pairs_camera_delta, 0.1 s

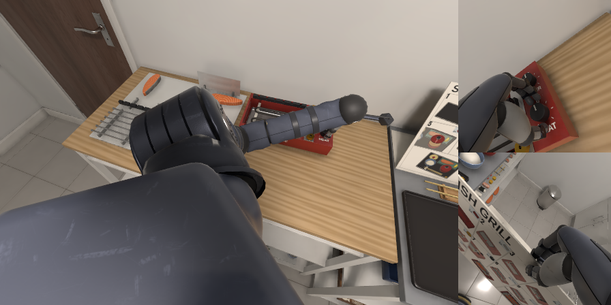R 462 438 81, -19 48 86, 89 45 -5, 0, tips 15 39 124, 20 54 125, 4 50 126, -12 46 121, -27 50 109. L 347 -79 731, 0 56 83, -28 80 -54, 40, tips 15 -19 124, 24 -74 125, 7 -74 125, -10 -40 66, -21 -39 59. Base. Head 73 56. Camera 646, 0 -56 -83

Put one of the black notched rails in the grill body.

R: position x=+0 y=-1 z=-1 thumb thumb_x=-2 thumb_y=+16 thumb_z=-6 index index_x=+0 index_y=-9 index_z=-4 middle middle_x=+1 middle_y=-5 middle_z=-3 ring ring_x=+0 ring_y=-2 ring_z=-1 little little_x=+0 little_y=+0 little_z=+0 | L: position x=+0 y=+0 z=+0 thumb thumb_x=+0 thumb_y=+0 thumb_z=+0 index index_x=+0 index_y=+0 index_z=+0 middle middle_x=+0 middle_y=+0 middle_z=+0 ring ring_x=+0 ring_y=+0 ring_z=+0 little little_x=+0 little_y=+0 little_z=+0 | base forward=+0 left=+0 turn_left=+0.0 | head pan=-0.1 tilt=+0.0
